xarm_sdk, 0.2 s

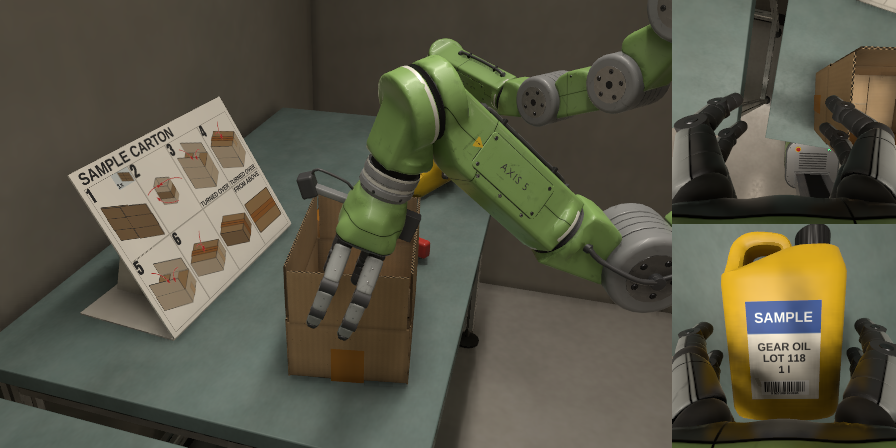R 501 -532 46, 17 30 -94, 86 -52 -1, 126, tips 19 -84 140, 18 84 141, -18 84 140, -18 -84 141. L 558 265 218, 34 1 -94, 1 -100 0, 91, tips 18 54 146, 18 -53 146, -18 -54 147, -18 54 147. Base. Camera 452 887 651, 15 -87 -47, -99 -17 -1
right.set_servo_cartesian([500.9, -532.0, 46.5, -179.4, -20.3, 58.7])
right.set_gripper_position(850)
right.move_thumb(18.6, -84.2, 140.2)
right.move_index(18.4, 84.0, 140.8)
right.move_middle(-18.4, 84.3, 140.4)
right.move_ring(-18.4, -84.2, 140.5)
left.set_servo_cartesian([558.5, 265.3, 218.2, -180.0, -19.9, 0.8])
left.set_gripper_position(615)
left.move_thumb(18.3, 53.8, 146.1)
left.move_index(18.4, -53.5, 146.4)
left.move_middle(-18.4, -53.7, 146.6)
left.move_ring(-18.4, 53.7, 146.5)
base.move(0.0, 0.0, 0.0)

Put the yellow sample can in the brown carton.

right.set_servo_cartesian([501.0, -532.1, 41.0, -179.7, -20.2, 58.7])
right.move_thumb(18.6, -84.3, 140.2)
right.move_index(18.4, 84.4, 141.3)
right.move_middle(-18.4, 84.3, 140.7)
right.move_ring(-18.4, -83.8, 141.0)
left.set_servo_cartesian([558.6, 265.1, 218.3, -179.9, -19.9, 0.8])
left.move_thumb(18.3, 54.0, 146.1)
left.move_index(18.4, -53.1, 146.4)
left.move_middle(-18.4, -53.8, 146.1)
left.move_ring(-18.4, 53.8, 146.1)
